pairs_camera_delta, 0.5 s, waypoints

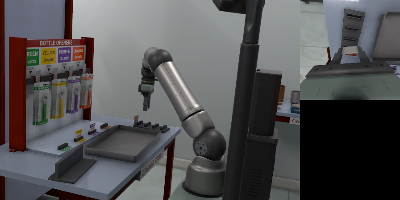R -18 37 1838, -7 98 20, -18 19 -97, 49. Base. Camera 1279, 7 -98 -19

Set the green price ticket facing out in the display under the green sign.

position x=-70 y=+15 z=-116 rotation rx=+2.8 ry=-43.8 rz=-9.0 grip=-10
